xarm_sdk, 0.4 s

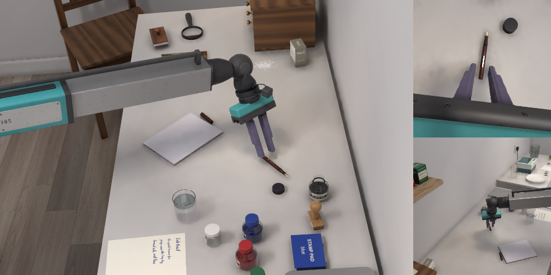R 924 252 779, 22 -30 -93, -81 -58 0, 28. Camera 877 -1291 2124, -6 77 -64, 100 0 -9
arm.set_servo_cartesian([923.9, 252.5, 779.4, 179.9, -21.9, -54.3])
arm.set_gripper_position(184)

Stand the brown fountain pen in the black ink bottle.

arm.set_servo_cartesian([927.7, 245.6, 756.4, 180.1, -21.9, -54.4])
